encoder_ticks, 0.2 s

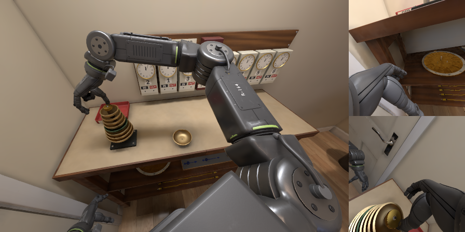R joints 108 26 -93 84 120 -62 -25, 526 9 1050, 0 0 -100, 17 99 0, 54, tips 5 3 104, 20 69 105, 6 70 106, -8 34 56, -18 33 50. L joints -28 21 -8 134 19 -59 32, 337 139 705, 1 -43 -90, -100 -5 2, 81, tips 13 10 103, 18 -89 104, 3 -89 105, -11 -90 102, -24 -88 86. Torso joints 639. Base. Head -33 44. Camera 122 -46 1312, 59 -39 -70, -55 -83 0
3277,2346,991,3007,3414,1341,1769,54,5,3,104,20,69,105,6,70,106,-8,34,56,-18,33,50,1728,2287,1953,3569,2269,1382,2407,81,13,10,103,18,-89,104,3,-89,105,-11,-90,102,-24,-88,86,639,0,0,2048,1667,2552

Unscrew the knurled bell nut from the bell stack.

3287,2358,989,3057,3403,1359,1809,43,15,14,105,20,70,105,6,70,106,-8,34,56,-17,33,50,1725,2287,1954,3572,2269,1384,2407,81,13,10,103,18,-89,104,3,-89,105,-11,-90,102,-24,-88,86,639,0,0,2048,1667,2552
